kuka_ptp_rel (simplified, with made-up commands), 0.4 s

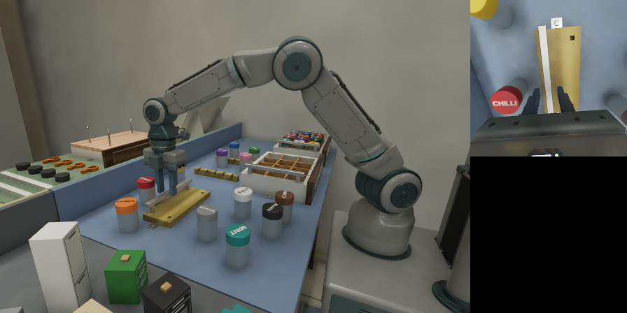R joints -31 37 -22 81 14 65 98, 617 165 59, 0 0 -100, -100 2 0, 34. Torso joints 366. Base. Camera 181 673 363, 38 -87 -30, -91 -41 2

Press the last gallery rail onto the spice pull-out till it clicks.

PTP_REL {A1 0.11, A2 0.63, A3 0.16, A4 0.58, A5 0.26, A6 -1.18, A7 -0.22}
